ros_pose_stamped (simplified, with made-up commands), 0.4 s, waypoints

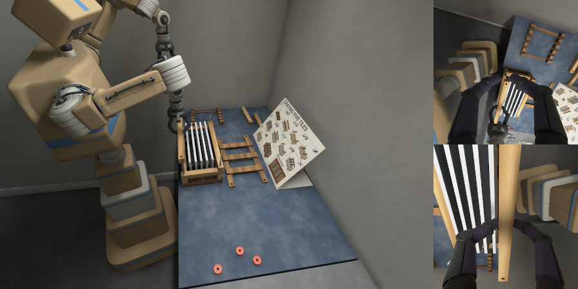R 347 -93 202, 0 0 -100, -97 23 0, 19, tips 0 -18 145, 0 18 145. L 385 207 392, 0 0 -100, 100 3 0, 14, tips 0 16 146, 0 -15 146. Base. Camera 199 -862 821, 30 67 -68, 92 -40 2
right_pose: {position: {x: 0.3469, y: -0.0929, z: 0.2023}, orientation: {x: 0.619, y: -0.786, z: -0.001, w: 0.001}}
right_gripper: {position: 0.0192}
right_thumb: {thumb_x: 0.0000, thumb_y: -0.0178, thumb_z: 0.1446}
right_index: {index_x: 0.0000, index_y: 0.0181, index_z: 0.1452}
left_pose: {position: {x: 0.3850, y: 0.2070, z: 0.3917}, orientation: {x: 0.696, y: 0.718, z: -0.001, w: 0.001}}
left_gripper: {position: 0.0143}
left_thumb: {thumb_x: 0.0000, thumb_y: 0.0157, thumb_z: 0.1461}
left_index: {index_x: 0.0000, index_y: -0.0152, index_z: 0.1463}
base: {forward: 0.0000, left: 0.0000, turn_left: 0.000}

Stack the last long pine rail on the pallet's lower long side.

right_pose: {position: {x: 0.3465, y: -0.0934, z: 0.1928}, orientation: {x: 0.620, y: -0.785, z: 0.000, w: 0.002}}
right_gripper: {position: 0.0045}
right_thumb: {thumb_x: 0.0000, thumb_y: 0.0069, thumb_z: 0.1328}
right_index: {index_x: 0.0000, index_y: -0.0178, index_z: 0.1260}
left_pose: {position: {x: 0.3850, y: 0.2069, z: 0.3917}, orientation: {x: 0.696, y: 0.718, z: 0.000, w: 0.001}}
left_gripper: {position: 0.0139}
left_thumb: {thumb_x: 0.0000, thumb_y: 0.0152, thumb_z: 0.1454}
left_index: {index_x: 0.0000, index_y: -0.0147, index_z: 0.1463}
base: {forward: -0.0001, left: 0.0003, turn_left: 0.000}
